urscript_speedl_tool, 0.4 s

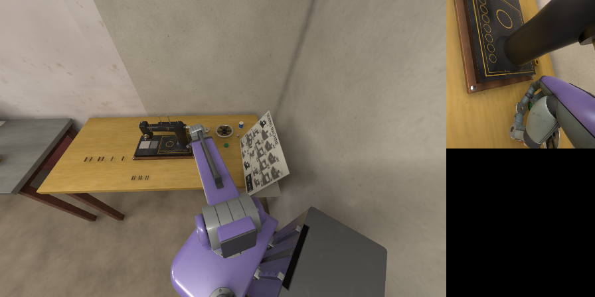R -132 815 663, 37 93 0, -55 22 81, 3, tips 18 31 104, 18 64 104, 7 33 70, -8 29 64, -17 31 56. Base. Head -55 52. Camera 1669, 0 79 61, 100 0 0

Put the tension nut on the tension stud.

speedl(in_tool([0.059, -0.069, -0.044, 0.40, -0.81, -1.07]), a=5)
rq_move(255)
set_thumb([0.000, 0.000, 0.000])
set_index([0.000, 0.000, 0.000])
set_middle([0.000, 0.000, 0.000])
set_ring([0.000, 0.000, 0.000])
set_little([0.000, 0.000, 0.000])
set_base([0.000, 0.000, 0.000])
set_head([0.00, 0.00])
